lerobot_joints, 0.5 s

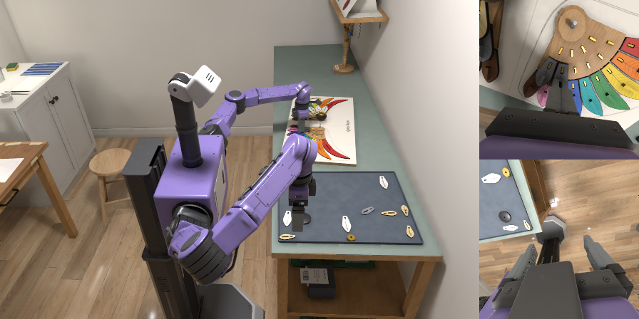R joints 152 51 65 112 -3 -125 100, 376 -196 1152, 0 0 -100, 0 -100 0, 94. L joints 113 83 62 64 62 104 -42, 435 672 887, 0 0 -100, 18 -98 0, 5. Torso joints 690. Base. Camera 331 -945 1893, -11 80 -59, 99 9 -6
{"right_j1.pos": 151.9, "right_j2.pos": 50.9, "right_j3.pos": 64.7, "right_j4.pos": 111.6, "right_j5.pos": -2.9, "right_j6.pos": -125.2, "right_j7.pos": 100.0, "right_grip.pos": 100, "left_j1.pos": 112.8, "left_j2.pos": 83.3, "left_j3.pos": 61.8, "left_j4.pos": 64.3, "left_j5.pos": 62.2, "left_j6.pos": 104.1, "left_j7.pos": -42.3, "left_grip.pos": 5, "t1.pos": 689.8, "forward.pos": 0.0, "left.pos": 0.0, "turn_left.pos": 0.0}

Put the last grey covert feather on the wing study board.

{"right_j1.pos": 151.9, "right_j2.pos": 51.0, "right_j3.pos": 64.7, "right_j4.pos": 111.7, "right_j5.pos": -2.9, "right_j6.pos": -125.2, "right_j7.pos": 100.0, "right_grip.pos": 100, "left_j1.pos": 115.7, "left_j2.pos": 83.4, "left_j3.pos": 62.5, "left_j4.pos": 65.2, "left_j5.pos": 58.6, "left_j6.pos": 108.7, "left_j7.pos": -43.3, "left_grip.pos": 17, "t1.pos": 689.8, "forward.pos": 0.0, "left.pos": 0.0, "turn_left.pos": 0.0}
